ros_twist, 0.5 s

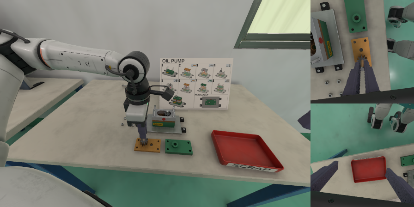R 400 -259 273, 0 1 -100, 0 100 1, 128. L 355 176 86, 0 0 -100, -94 -33 0, 11. Base. Head 24 38. Camera 149 35 429, 72 32 -62, 40 -92 0

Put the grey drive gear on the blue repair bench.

right_twist: {linear: {x: 0.000, y: 0.000, z: 0.000}, angular: {x: 0.00, y: 0.00, z: 0.00}}
right_gripper: {position: 0.128}
left_twist: {linear: {x: 0.000, y: 0.000, z: -0.001}, angular: {x: 0.00, y: 0.00, z: 0.00}}
left_gripper: {position: 0.026}
cmd_vel: {linear: {x: 0.000, y: 0.000}, angular: {z: 0.000}}
head: {pan: 0.00, tilt: 0.00}
